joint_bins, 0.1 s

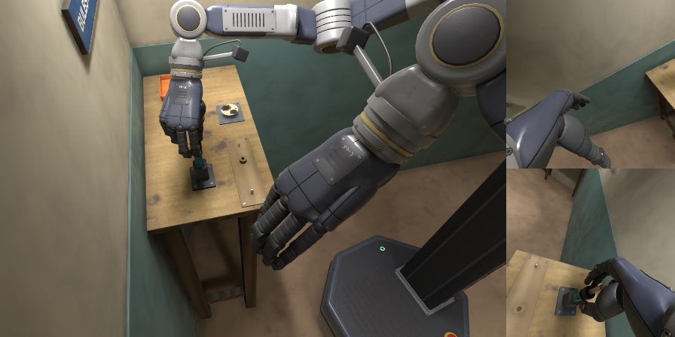R joints 56 55 -52 58 75 -84 -70, 544 -372 119, 0 0 -100, 55 84 0, 28, tips 15 25 125, 24 69 126, 6 68 125, -10 40 66, -22 39 59. L joints 6 82 -78 93 45 -98 79, 492 -51 274, 0 0 -100, -100 0 0, 96, tips 15 12 123, 21 -106 124, 4 -106 125, -13 -107 122, -28 -104 102. Torso joints 691. Base. Camera 628 101 619, -26 -57 -78, -91 42 0

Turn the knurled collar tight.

113 141 127 99 134 111 88 77 128 128 128 128 128 128 128 128 128 128 128 128 128 128 128 128 128 128 128 128 128 128 255 128 128 128 128 128 128 128 128 128 128 128 128 128 128 128 128 128 128 128
